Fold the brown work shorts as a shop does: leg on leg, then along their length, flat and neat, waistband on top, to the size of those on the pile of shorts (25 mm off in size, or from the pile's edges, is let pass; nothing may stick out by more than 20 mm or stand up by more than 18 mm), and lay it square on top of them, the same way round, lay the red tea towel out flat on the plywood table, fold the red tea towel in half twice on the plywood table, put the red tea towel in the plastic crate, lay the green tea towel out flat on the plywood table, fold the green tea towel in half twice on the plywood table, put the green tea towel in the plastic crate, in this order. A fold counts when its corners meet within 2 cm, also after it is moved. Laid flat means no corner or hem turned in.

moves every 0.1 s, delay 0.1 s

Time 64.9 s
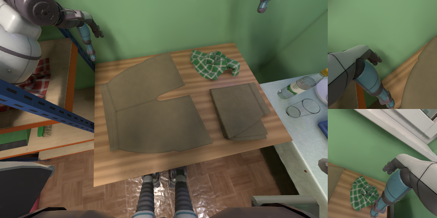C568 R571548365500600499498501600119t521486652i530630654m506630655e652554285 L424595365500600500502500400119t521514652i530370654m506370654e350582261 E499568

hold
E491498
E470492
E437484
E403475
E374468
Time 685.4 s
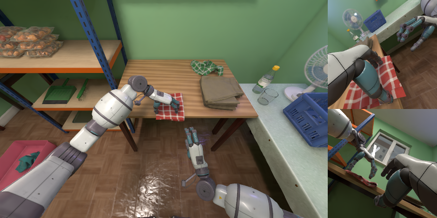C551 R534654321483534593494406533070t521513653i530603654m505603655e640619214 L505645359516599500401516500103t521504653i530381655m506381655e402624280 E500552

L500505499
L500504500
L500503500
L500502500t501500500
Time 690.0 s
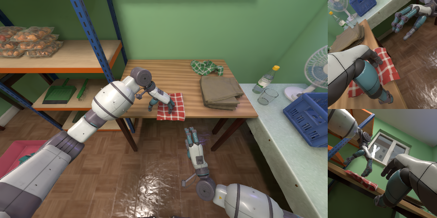C551 R534654321483534593494406533070t521513653i530603654m505603655e640619214 L496643360488599500401488500103t521504653i530381655m506381655e400615288 E500552

L500503500
L500503500
L501504500
hold
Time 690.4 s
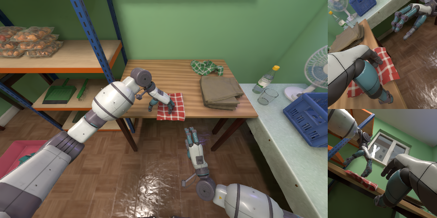C551 R534654321483534593494406533070t521513653i530603654m505603655e640619214 L496644360488599500401488500103t521504653i530381655m506381655e400615288 E500552

L500503500
L499503500
L500504499
L500499500m500499500
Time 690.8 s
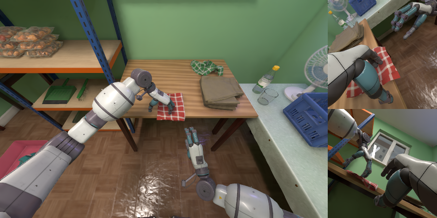C551 R534654321483534593494406533070t521513653i530603654m505603655e640619214 L496645360488599500401488500103t521504653i530381655m506381655e400616288 E500552

L500499500i500499500
hold
hold
hold
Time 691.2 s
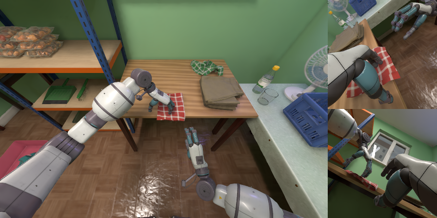C551 R534654321483534593494406533070t521513653i530603654m505603655e640619214 L496645360488599500401488500103t521504653i530380655m506380655e400616288 E500552

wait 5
L499499500
hold
L496499500
L494499500
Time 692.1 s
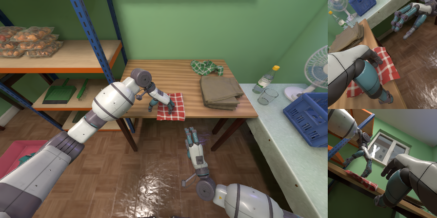C551 R534654321483534593494406533070t521513653i530603654m505603655e640619214 L495645360488599500401488500104t521504653i530380655m506380655e400616288 E500552

L491499500
L491500500
L490500500
L490500500
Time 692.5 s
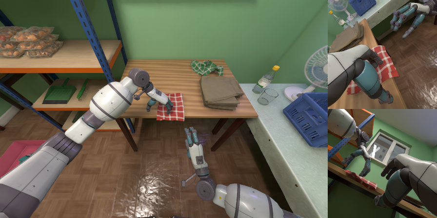C551 R534654321483534593494406533070t521513653i530603654m505603655e640619214 L492645360488599500401488500104t521504653i530380655m506380655e398615287 E500552

L490500500
L492501500
L495500500
hold
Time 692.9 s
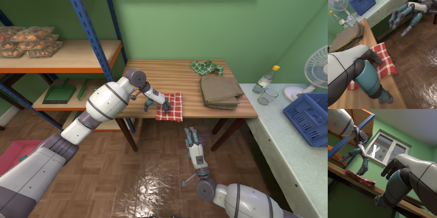C551 R534654321483534593494406533070t521513653i530603654m505603655e640619214 L489645360488599500401488500104t521504653i530380655m506380655e395615286 E500552

hold
hold
hold
R493500502 L500491500
R484501505 L499482500
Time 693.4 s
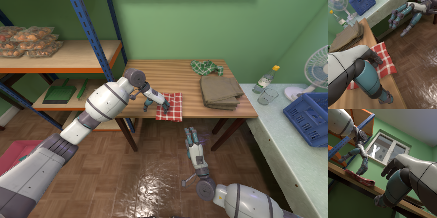C551 R534654321483534593494406533070t521513653i530603654m505603655e640619214 L488644360488599500401488500104t521504653i530380655m506380655e395615285 E500552

R474500507 L496477501500498499500
R468500509501499500500 L491480501500496498500
R464499510 L482483502500494497500
R462498510501498500500 L473486502500493497500
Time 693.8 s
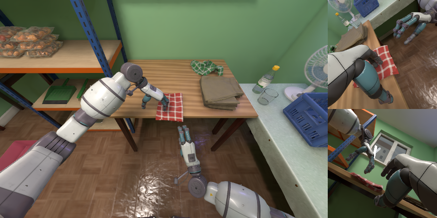C551 R523654324483533593494406532070t521513653i529603654m505603655e633626215 L486636360490599500401490496104t521504653i530380655m506380655e393613286 E500552

R462496509501498500500 L465489502500493497500
R463496510e474518514 L460492503500493497500
R465497511501499500500e475517514 L460495503500493497500
R468496513 L462497502500493498500
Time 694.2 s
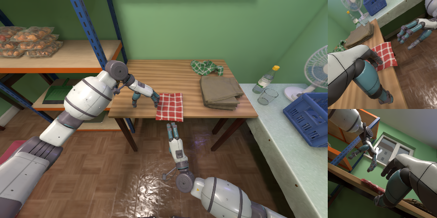C551 R508653328481532593493405531070t521513653i530603654m505603655e622634220 L472632361494600499401494486104t521504653i530380655m506380655e384611281 E500552

R471497516501499500500 L463499501500494498500
R473496519 L463499501501495497500
R477496521500499500500 L464501500501496497500
R481497521 L467501500501496498500
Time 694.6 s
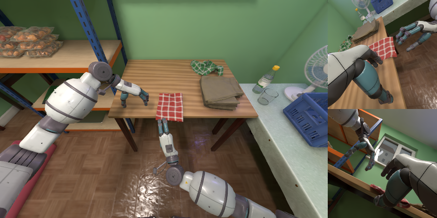C551 R496652335480530593493405530070t521513653i529603654m505603655e611640225 L457631362498600500402498478104t521504653i530380655m506380655e374609272 E500552

R487497519 L474500500500497499500
R491499514 L482500499500498499500
R495499507 L491500499
R498499502 L496500500
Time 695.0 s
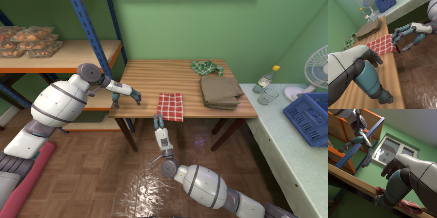C551 R491651342480531593493405530070t521513653i529603654m505603655e605643230 L447631361500600500403500474104t521504653i530380655m506380655e368607266 E500552

hold
hold
R504501500500501500500
R509501501500502500500
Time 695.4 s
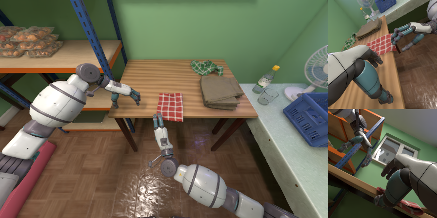C551 R491651342480531593493405530070t521513653i529603654m505603655e605643231 L447631361500600500403500474104t521504653i530380655m506380655e367607265 E500552

R514501502500502500500
R516501503500503500500
R517501504500503500500
R517501505500504500500
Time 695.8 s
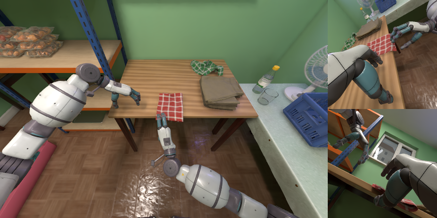C551 R496651343483531594494405530070t521513653i529603654m505603655e607642229 L447631361500600500403500474104t521504653i530380655m506380655e367607265 E500552

R517500506500504500500
R516501506500504500500
R515500507500503500500
R515501508500503500500e505496502
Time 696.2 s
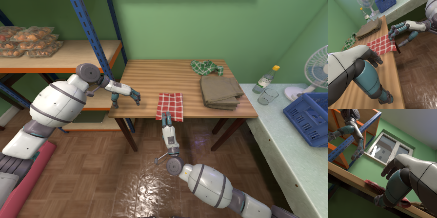C551 R503651345488531594495405531070t521513653i529603654m505603655e609641228 L447631361500600500403500474104t521504653i530380655m506380655e367607265 E500552

R516500510500504500500e505497504
R517500512500504500500e503498503
R516500514500504500500e501499502
R513498513500504500500e500499503
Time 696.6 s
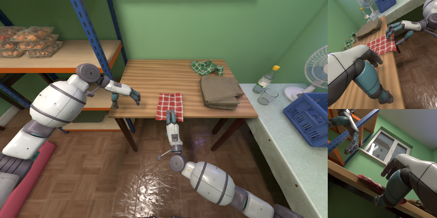C551 R510651350492531595497405531070t521513653i529603654m505603655e611640229 L447631361500600500403500474104t521504653i530380655m506380655e367607265 E500552

R509497509
R504494505500503500500
R501487501
R498483499
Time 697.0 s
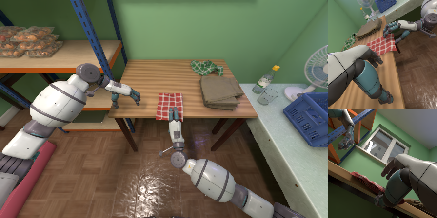C551 R513650353496531595499405531070t521513653i529603654m505603655e611640230 L447631361500600500403500474104t521504653i530380655m506380655e367607265 E500552

R496483499
R494486499
R493490499
R494494500
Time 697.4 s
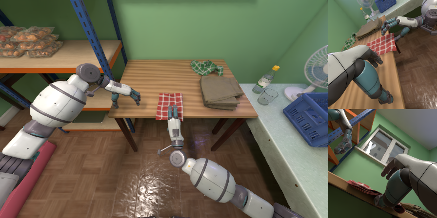C551 R512643353497531595498405531070t521513653i529603654m505603655e610641230 L447631362500600500403500474104t521504653i530380655m506380655e367607265 E500552

hold
hold
R500500500
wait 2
R498500500
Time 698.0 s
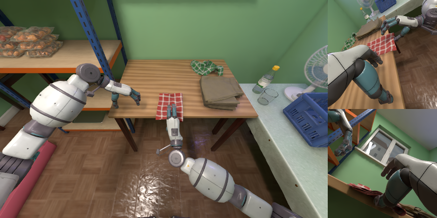C551 R510642353497531595498405531070t521513653i529603654m505603655e609641230 L447631362500600500403500474104t521504653i530380655m506380655e367607265 E500552

R496500500
R495499500
R496499500
R496499500
